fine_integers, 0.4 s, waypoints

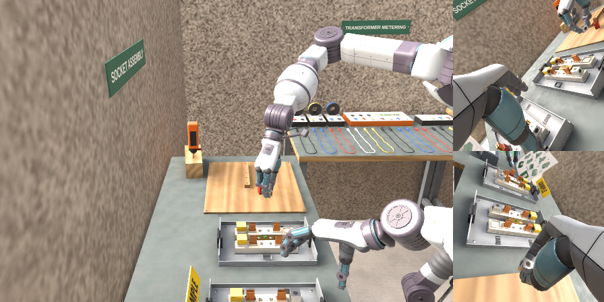R 664 -49 945, 0 -2 -100, 44 90 -1, 7, tips 21 38 153, 24 76 155, 9 55 79. L 557 345 971, 31 -4 -95, -84 45 -30, 119, tips 21 14 152, 30 -130 154, 6 -130 154. Base. Camera 698 1068 1592, 9 -91 -41, -100 -9 -1
66364,-4884,94469,7162,30512,-227,707,2146,3770,15272,2369,7552,15476,857,5483,7915,55691,34512,97077,-15007,24513,-2865,11900,2150,1360,15192,2992,-12964,15358,583,-13016,15447,0,0,0

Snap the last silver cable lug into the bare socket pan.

61977,5009,94383,1324,31368,-188,0,2239,4452,15102,2466,6893,15295,855,5492,7914,55681,34529,97094,-15004,24511,-2881,11900,2150,1360,15192,2991,-12958,15361,583,-13011,15448,13,-10,-1
